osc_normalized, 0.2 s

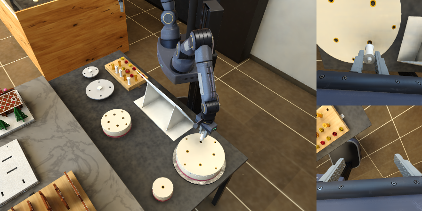R 375 -422 393, 0 0 -100, 0 -100 0, 110. L 86 653 162, 0 0 -100, 40 -91 0, 22. Base. Camera 499 1327 1235, -15 -65 -75, -97 23 0

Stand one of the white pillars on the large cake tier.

[0.000, 0.000, 0.000, 0.000, 0.000, 0.000, -1.00, 0.006, -0.010, 0.001, 0.000, 0.000, 0.000, 1.00, 0.000, 0.000, 0.000]
